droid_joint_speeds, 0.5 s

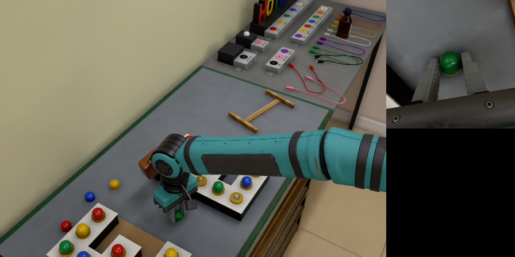R joints -9 14 100 0 65 20, 765 107 26, 0 0 -100, 19 98 0, 30. Camera 309 613 927, 46 -59 -66, -80 -60 -2

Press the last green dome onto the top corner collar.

[0.04, 0.01, -0.11, 0.00, 0.10, 0.01, 0.87]
